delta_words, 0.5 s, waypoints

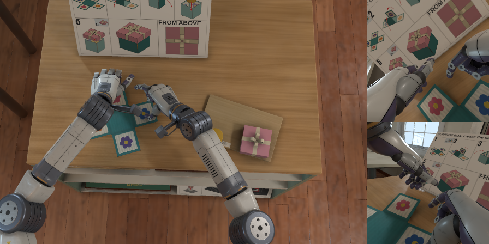R -118 1274 439, -59 80 12, -32 -37 87, 52, tips 17 2 121, 15 95 126, 6 44 74, -10 40 66, -21 39 60. L -200 1248 453, -1 100 7, -5 7 -100, 0, tips 65 -96 80, 23 -81 105, 5 -79 110, -14 -79 106, -31 -69 91. Base. Camera 2023, 1 96 28, 100 -1 0

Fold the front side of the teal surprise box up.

R left 4 down 21 tipaway 0 open 14t493486498i500500500m500500500r500500499l500500500 L left 24 down 54 away 29 ccw 5 tipright 1t500500500i500500500m499496501r500499500 B500500500
